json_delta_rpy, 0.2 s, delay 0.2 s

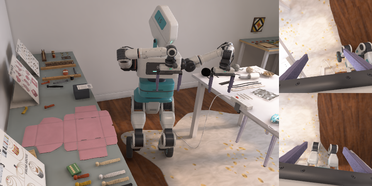R 372 23 218, 0 0 -100, 0 -100 0, 128. L 331 395 190, 0 0 -100, 0 -100 0, 128. Base. Camera 1766 -285 907, -89 8 -46, 7 100 4

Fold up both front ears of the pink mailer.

{"base": {"forward": 61.3, "left": 0.0, "turn_left": -0.1}}
